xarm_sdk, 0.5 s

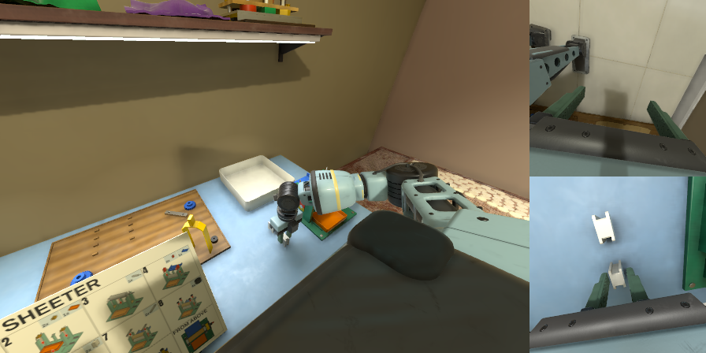R 398 -342 860, -1 0 -100, 1 -100 0, 31. L 14 323 417, -1 0 -100, 2 100 0, 110. Base. Camera 105 -49 1443, 67 -46 -59, -57 -82 0
right.set_servo_cartesian([398.5, -342.2, 859.6, -179.8, 0.6, 0.4])
right.set_gripper_position(243)
left.set_servo_cartesian([13.9, 323.4, 417.1, -179.7, -0.5, 179.0])
left.set_gripper_position(850)
base.move(0.0, 0.0, 0.0)

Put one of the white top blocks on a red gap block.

right.set_servo_cartesian([398.4, -342.2, 859.5, -179.8, 0.5, 0.4])
right.set_gripper_position(104)
left.set_servo_cartesian([13.8, 323.5, 417.1, -179.7, -0.5, 179.0])
base.move(-0.1, 0.1, 0.0)
